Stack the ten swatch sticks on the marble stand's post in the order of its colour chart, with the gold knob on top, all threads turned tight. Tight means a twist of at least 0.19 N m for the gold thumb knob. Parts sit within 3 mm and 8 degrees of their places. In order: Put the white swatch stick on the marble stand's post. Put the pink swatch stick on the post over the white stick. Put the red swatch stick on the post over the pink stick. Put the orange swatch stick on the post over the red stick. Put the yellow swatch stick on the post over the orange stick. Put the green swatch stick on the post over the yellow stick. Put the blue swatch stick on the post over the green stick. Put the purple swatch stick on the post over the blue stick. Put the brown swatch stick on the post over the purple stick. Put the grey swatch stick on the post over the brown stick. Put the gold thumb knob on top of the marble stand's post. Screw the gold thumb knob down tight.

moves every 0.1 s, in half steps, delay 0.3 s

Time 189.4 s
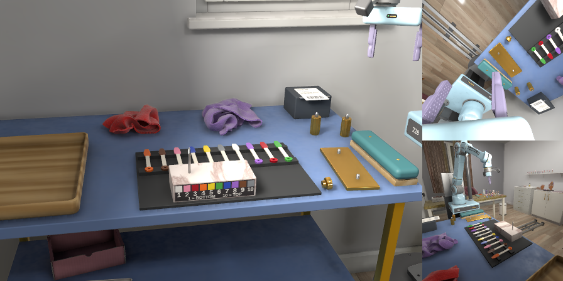C524 R578555485497599487409503541072e644476532

hold
R501500496501498502500
R502498489499494503500
R506496476498486505500
R507496468499480509500
R508496465500480511500
R509496467499482509500
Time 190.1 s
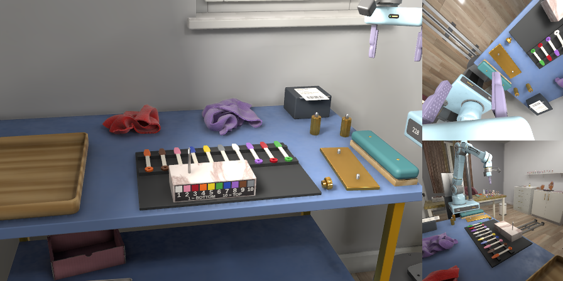C524 R579554482496599486407501536072e645476531

R507496478498486505500
hold
R499500498
hold
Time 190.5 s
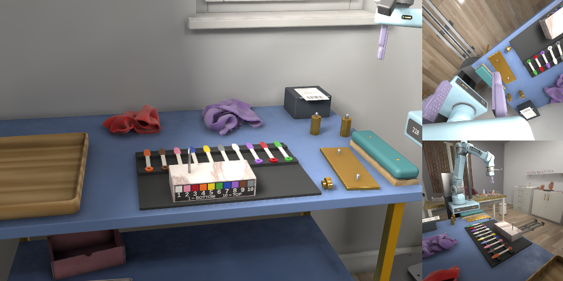C524 R580553476492598484403496523072e646476530

hold
R498500501501500502500
R491502503501498504500
R479506506505494507500
R466510511506488511500
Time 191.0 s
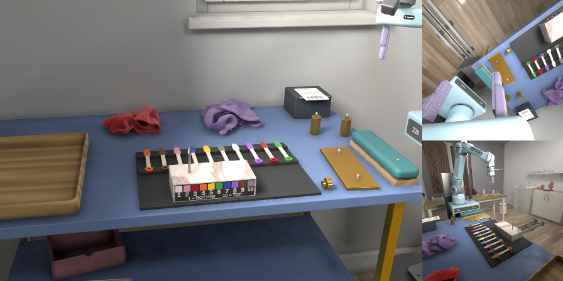C524 R580553475491598484403495523072e646476530

R452514513508484516500
R437516519512480521500e482510481
R427518522515474524500e480514473
R418518526519468529500e475516473
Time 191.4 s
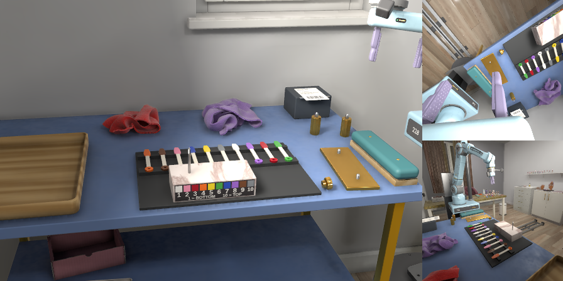C524 R573555477485598487402486514072e643477529

R407516530524464532500e473518472
R399514533531460533500e469522467
R392512535538452535500e468526460
R392508535544448537500e470530460
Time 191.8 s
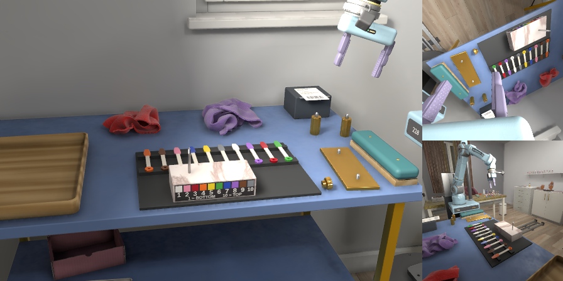C524 R555559483467594495406467489072e638480523

R389500534552444536500e469534456
R390494530560440536500e469536452
R393486522566436535500e473538448
R401480515574432534500e476542447
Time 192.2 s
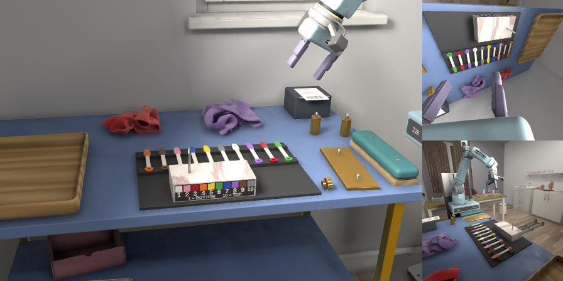C524 R532561490443582506430456443072e630487515

R407476502583430534500e477546444
R417472490588430530500e481550443
R429470475595428527500e484552440
R443472461601428525500
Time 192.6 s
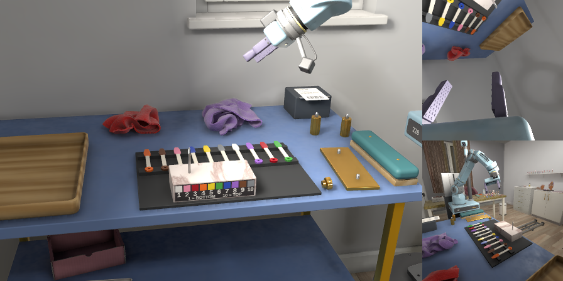C524 R510557494420559510479488403072e624496504

R455476448604428522500
R467484438608428520500e495560440
R479490431607430518500e498562443
R491498429606432516500e503562444
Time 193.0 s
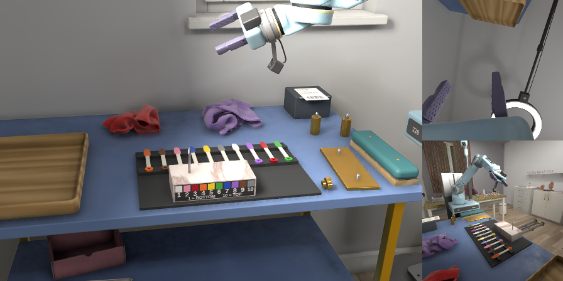C524 R497552486408540499526557422072e621507492

R503508427607434514500e506560447
R510516428604438511500e507558450
R518522434597442509500e509554456
R523526440595446508500e512550462
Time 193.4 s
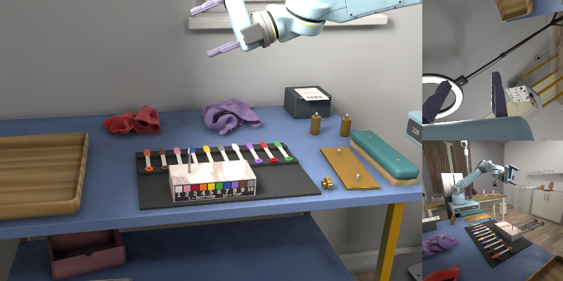C524 R494552471409537481536593507072e621519481

R526528450589450506500e511548466
R529528457584454503500e512544470
R530528466577458502500e513542472
R528524473568464501500e513536476
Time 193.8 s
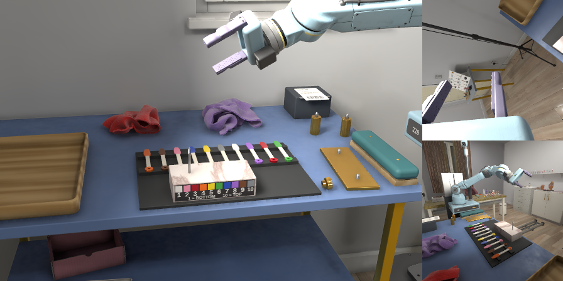C524 R499557458416549475513562577072e624530472

R528522477562468501500e513532478
R525518482555472499500e511528483
R520514486546478498500e508524486
R516510490535484498500e507518491
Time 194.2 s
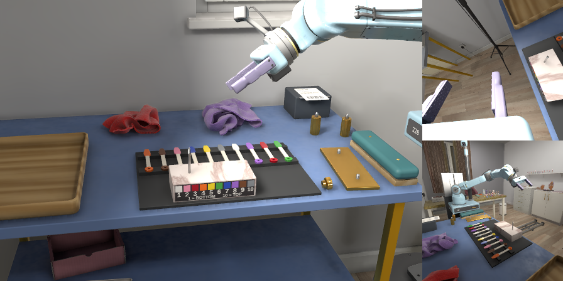C524 R506562452422560481487513598072e627539467

R511508496525488499500e506514493
R508506497515492499500e502510495
hold
R502500499502500499500
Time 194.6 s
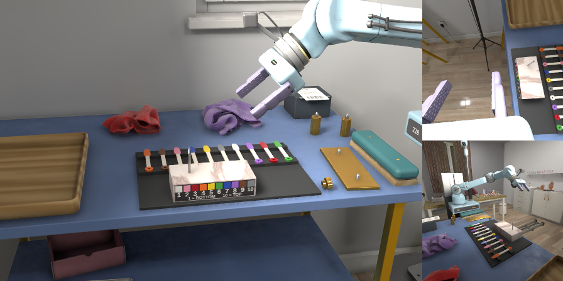C524 R509565450424565489473485595072e628543464

R500500500
hold
hold
R500504500e500504500
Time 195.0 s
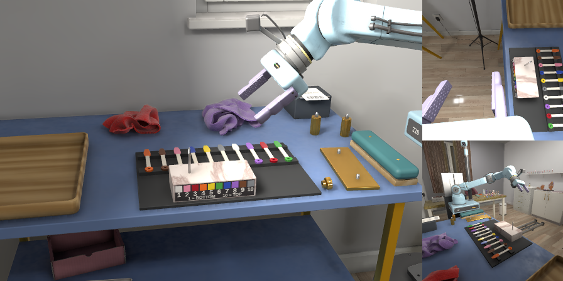C524 R510565449425565490472482594072e628544464

R500518500e500516500
R500536500e500532500
R500548500e502544499
R500552500e501548497
R500544500e502542499
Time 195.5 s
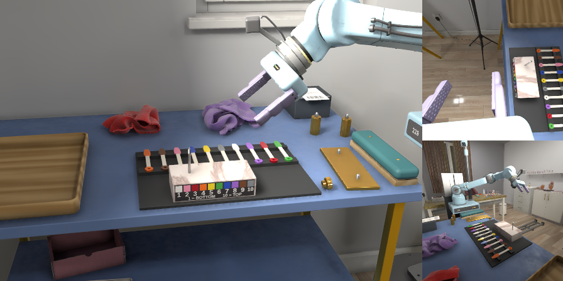C524 R510567449425565490472483594072e628545464

R500538500e500538500
R500536500e500538500
R500536500e500536500
R500530500e501534502
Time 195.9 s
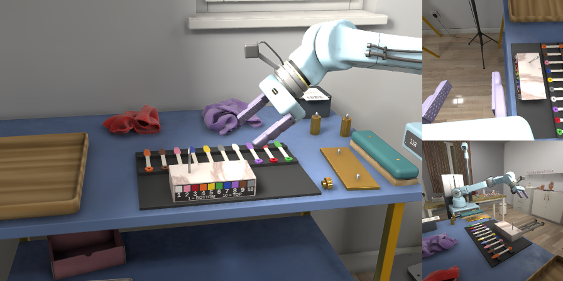C524 R510578449425565490472483594072e628557464

R500516500e499524503
hold
hold
hold
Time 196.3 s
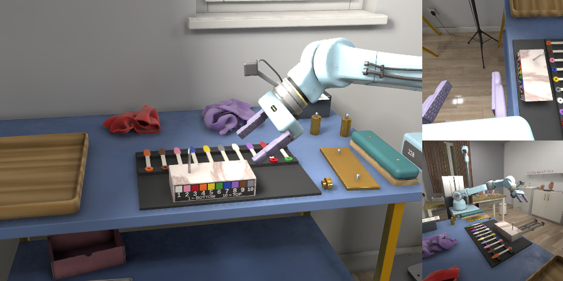C524 R510586449425565490472483594072e628564464

hold
R502510516499494498460
R502522535499488496460
R502532559498480494460
